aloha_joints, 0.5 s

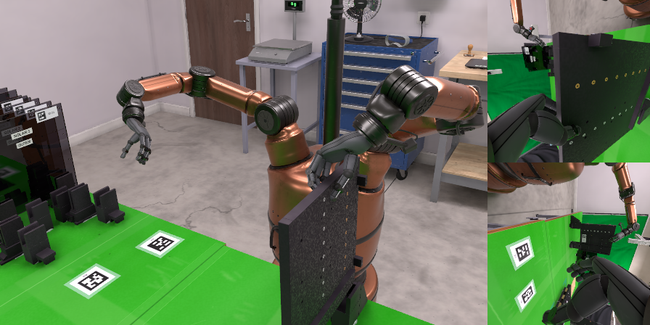R joints 98 58 98 95 -32 61 -116, 439 -422 234, 67 0 -75, 1 100 1, 71, tips 13 -2 104, 18 81 105, 3 81 105, -11 81 102. L joints 48 45 84 66 138 -69 84, 596 267 380, 65 9 -75, 6 99 16, 1, tips 12 -32 104, 18 -46 105, 3 -45 106, -10 -54 101. Torso joints 93. Camera 1243 542 768, -74 -52 -42, -56 83 -4
[0.844, 0.793, 1.458, 1.152, 2.408, -1.207, 1.464, 0.01, 0.012, -0.032, 0.104, 0.018, -0.046, 0.105, 0.003, -0.045, 0.106, -0.010, -0.054, 0.101, 1.717, 1.005, 1.710, 1.665, -0.565, 1.059, -2.017, 0.88, 0.013, -0.002, 0.104, 0.018, 0.081, 0.105, 0.003, 0.081, 0.105, -0.011, 0.081, 0.102, 0.093]

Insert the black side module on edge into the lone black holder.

[0.867, 0.798, 1.459, 1.189, 2.406, -1.179, 1.465, 0.00, 0.009, -0.062, 0.086, 0.016, -0.027, 0.096, 0.004, -0.040, 0.103, -0.010, -0.047, 0.099, 1.719, 1.005, 1.711, 1.666, -0.565, 1.059, -2.018, 0.89, 0.013, -0.003, 0.104, 0.018, 0.081, 0.105, 0.003, 0.081, 0.105, -0.011, 0.081, 0.102, 0.093]
